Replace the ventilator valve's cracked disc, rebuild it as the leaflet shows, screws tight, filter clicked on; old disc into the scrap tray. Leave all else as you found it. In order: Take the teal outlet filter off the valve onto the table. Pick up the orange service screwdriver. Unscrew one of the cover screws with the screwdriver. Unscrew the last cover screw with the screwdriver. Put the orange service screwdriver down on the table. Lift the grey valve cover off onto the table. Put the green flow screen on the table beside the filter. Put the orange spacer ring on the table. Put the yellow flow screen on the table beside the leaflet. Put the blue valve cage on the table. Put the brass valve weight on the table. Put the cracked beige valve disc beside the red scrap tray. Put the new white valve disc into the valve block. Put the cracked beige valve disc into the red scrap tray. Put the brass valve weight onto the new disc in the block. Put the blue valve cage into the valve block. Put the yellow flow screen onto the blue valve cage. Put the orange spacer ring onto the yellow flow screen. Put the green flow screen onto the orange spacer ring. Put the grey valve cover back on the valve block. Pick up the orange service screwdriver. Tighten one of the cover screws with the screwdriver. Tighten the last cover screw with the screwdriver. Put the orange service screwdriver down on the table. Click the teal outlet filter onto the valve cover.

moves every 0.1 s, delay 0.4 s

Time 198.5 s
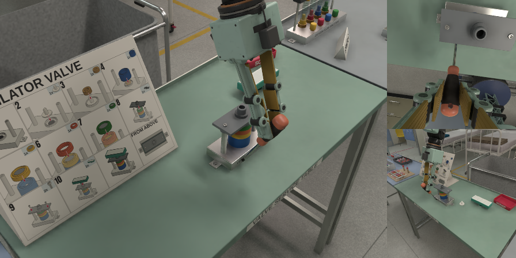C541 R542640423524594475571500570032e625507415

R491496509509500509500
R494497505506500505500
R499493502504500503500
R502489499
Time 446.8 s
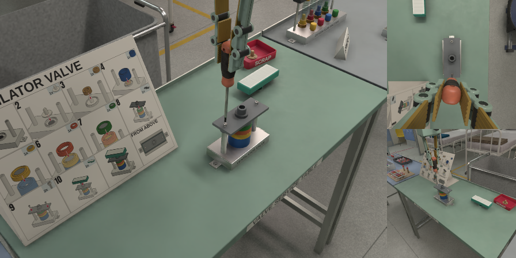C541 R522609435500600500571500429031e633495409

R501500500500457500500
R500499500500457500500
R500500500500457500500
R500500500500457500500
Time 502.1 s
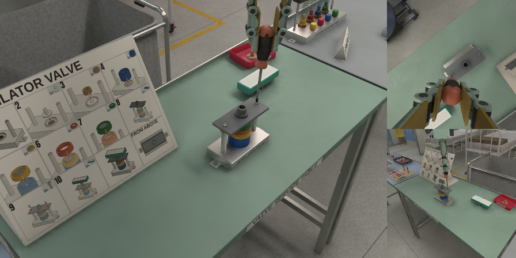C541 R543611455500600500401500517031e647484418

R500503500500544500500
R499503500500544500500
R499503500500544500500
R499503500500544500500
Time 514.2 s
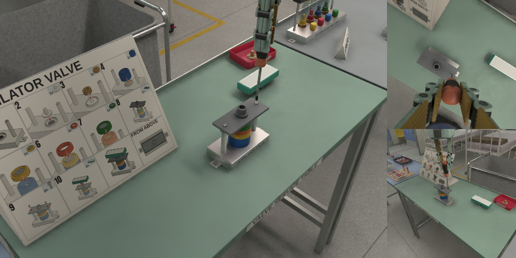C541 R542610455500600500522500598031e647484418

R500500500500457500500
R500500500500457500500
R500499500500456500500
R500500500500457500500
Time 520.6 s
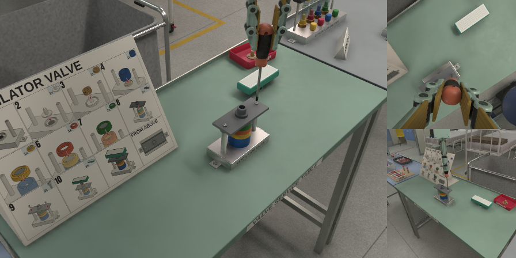C541 R542610455500600500598500520031e647484418

R499499500500457500500
R500500500500457499500
R501500500500457500500
R500500500500457500500
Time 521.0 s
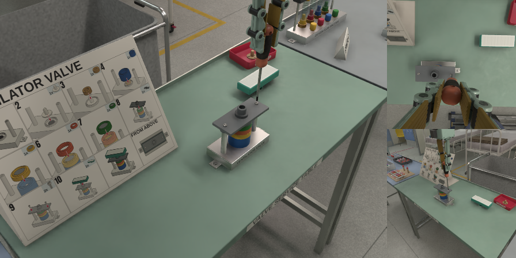C541 R542610455500600500568500573031e647484418

R500499500500457500500
R500500500500457500500
R500500500500457500500
R500500500500457500500
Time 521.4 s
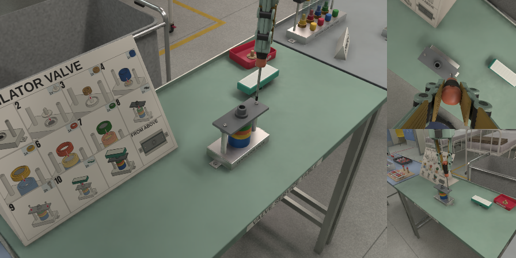C541 R542610456500600500512500599031e647484418

R500499500500457500500
R501500500500457500500
R501500500500457500500
R500500500500457500500
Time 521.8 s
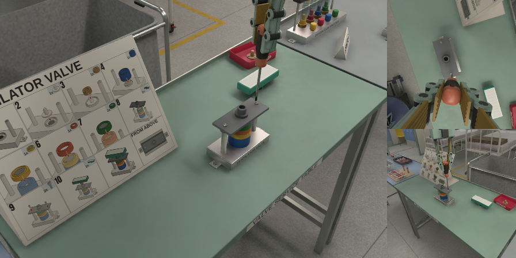C541 R542610456500600500452500588031e647484418

R500499500500457500500
R500500500500457500500
R500500500500457500500
R500500500500457500500
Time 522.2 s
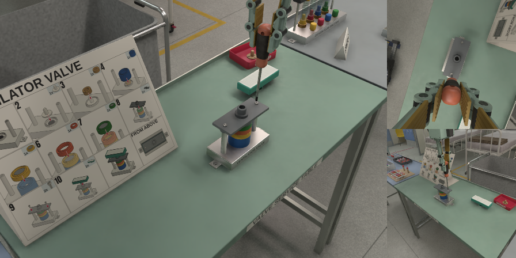C541 R543610456500600500410500544031e647484418

R500500500500457500500
R500501500500465500500
R500505500500481500500
R500507500500502500500
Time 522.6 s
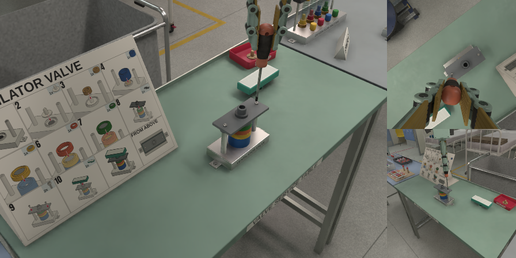C541 R543610456500600500401500483031e647484418

R501505500500523500500
R501503500500537500500
R500503500500543500500
R500503500500544500500
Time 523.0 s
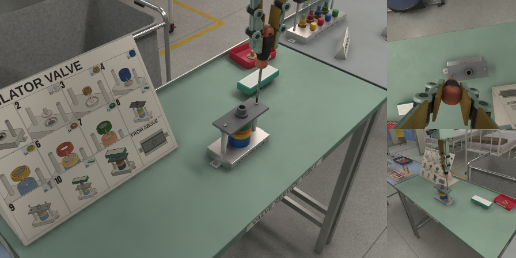C541 R543611456500600500410500456031e646484418

R500503500500544500500
R500503500500544500500
R500503500500544500500
R500503500500544500500
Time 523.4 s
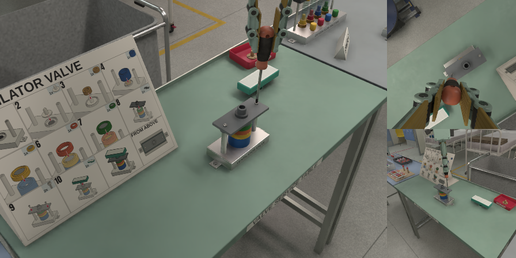C541 R543611455500600500401500510031e647484418

R500503499500544500500
R499503500500544500500
R499503500500544500500
R500503500500544500500
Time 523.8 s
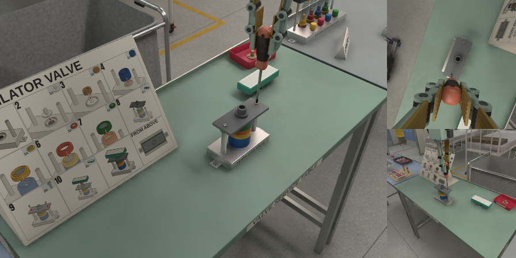C541 R543611455500600500425500567031e647484418

R499503500500544500500
R500503500500544500500
R500503500500544500500
R499503500500544500500
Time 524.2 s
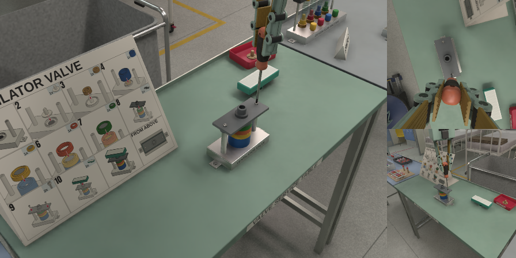C541 R543611455500600500478500598031e647484418

R499503500500544500500
R499503500500544500500
R499503500500544500500
R499503500500544500500
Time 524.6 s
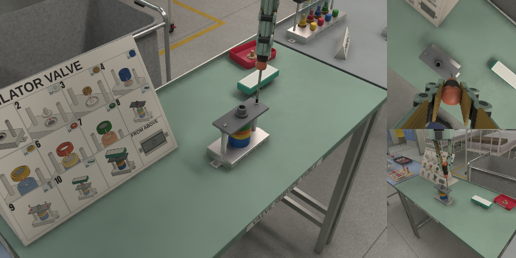C541 R543611455500600500539501592031e647484418

R499503500500544500500
R500503501500544500500
R499503501500544500500
R500503501500544500500
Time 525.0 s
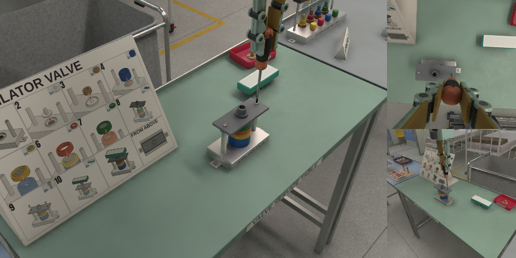C541 R542611455500600500585500552031e646484418

R500503500500544500500
R500503501500544500500
R499503501500544499500
R499503501500544499500
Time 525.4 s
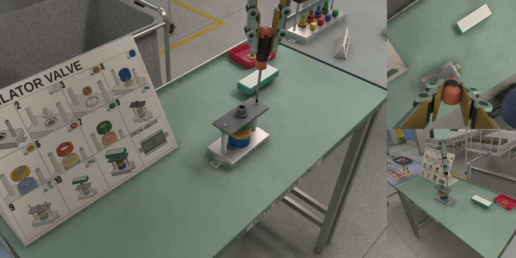C541 R542611455500600500600500492031e646484418

R500503500500544500500
R501503500500544500500
R500503501500539500500
R499503501500523500500
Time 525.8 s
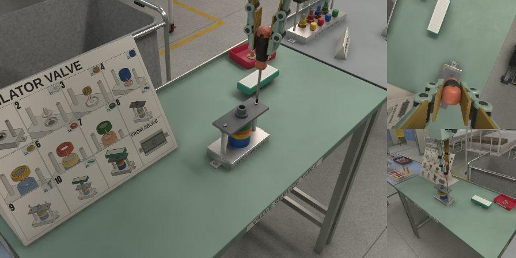C541 R542611455500600500577500436031e646485418

hold
hold
R500503500
R500501500
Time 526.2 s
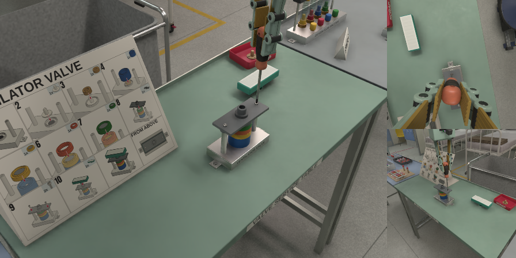C541 R542611455500600500536500407031e646485419

R500498500
R500495500500496500500
R499494500500480499500
R500497500500464500500
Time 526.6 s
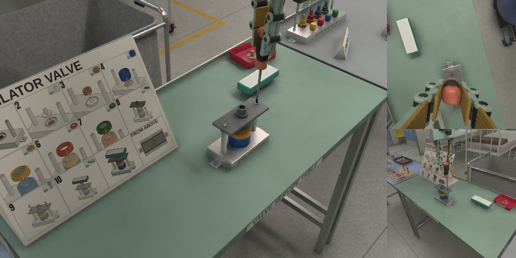C541 R542611455500600500535500406031e646484418

R500500500500457500500
R501500500500457500500
R500499500500458500500
R500500500500457500500
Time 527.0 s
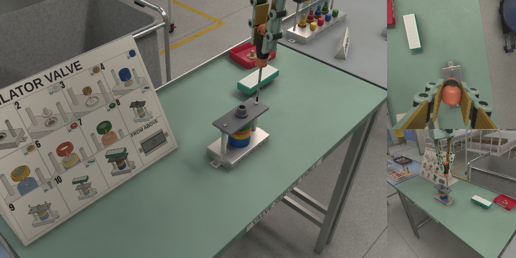C541 R542610455500600500559500419031e647484418

R500500500500457500500
R500500500500457500500
R500500500500458500500
R500500500500457500500
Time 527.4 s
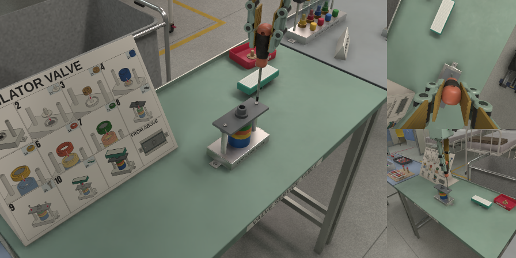C541 R542610455500600500595500468031e647484418

R500499501500457500500
R500499501500457500500
R500500500500457500500
R500500500500457500500
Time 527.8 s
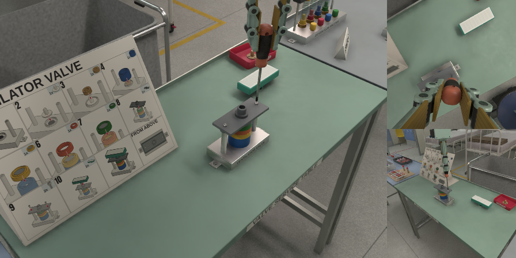C541 R542610455500600500596500529031e647484418

R500500500501457500500
R501500500501457500500
R501500499500457500500
R500499500500457500500
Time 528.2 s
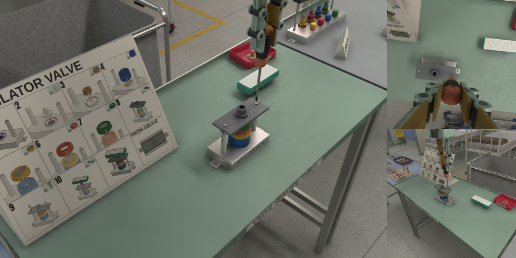C541 R542610456500600500561500579031e647484418

R499499500500457500500
R500500500500457500500
R500500500500457500500
R500500500500457500500
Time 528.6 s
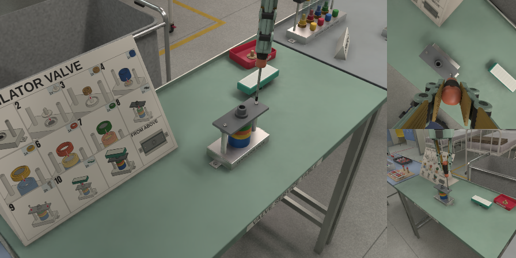C541 R543610455500600500503500600031e647484418

R500500500500457500500
R501500500500457500500
R501499500500457500500
R500499500500457500500
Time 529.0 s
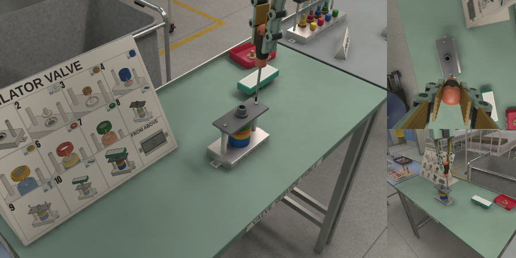C541 R542610455500600500445500583031e647484418

R500500500500457500500
R500500500500456500500
R500500500500457500500
R500500500500457500500
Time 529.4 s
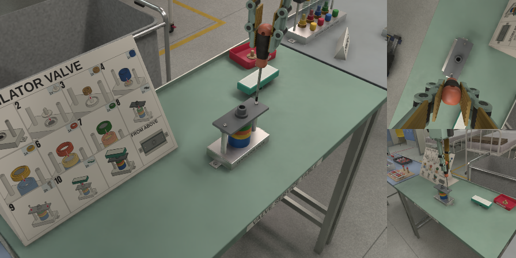C541 R543610456500600500407500536031e647484418

R500501500500460500500
R501504500500474500500
R500507500500493500500
R500506500500515500500
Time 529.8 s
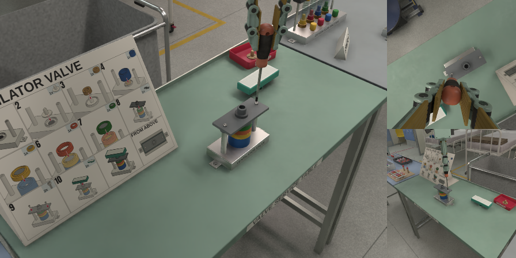C541 R542610456500600500403500474031e647484418

R500503500500533500500
R501503500500542500500
R500503500500544500500
R500503500500544500500
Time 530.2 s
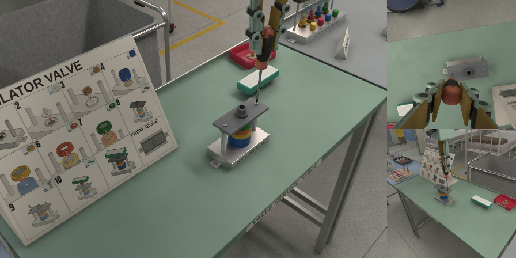C541 R543611456500600500408500460031e646484419

R500503500500544500500
R500503500500545500500
R500503500500545500500
R500503500500544500500
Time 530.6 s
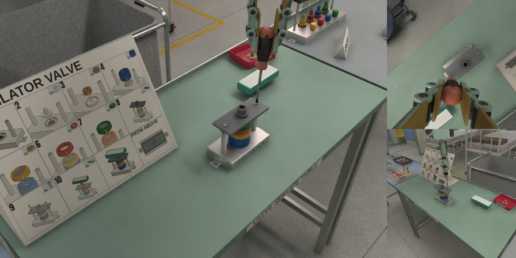C541 R543611455500600500402500519031e647484419

R500503500500543500500
R500503500500544500500
R499503499500544499500
R500503499501544499500
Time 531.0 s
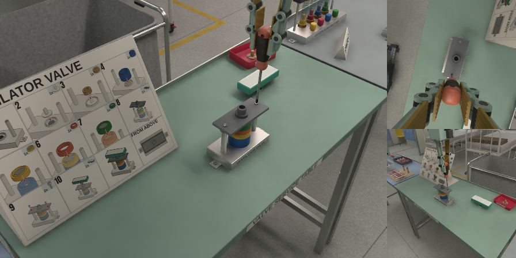C541 R543611455500600500432500573031e647484418

R500503500500544500500
R500503500500545500500
R499503501500544500500
R499503500500544499500
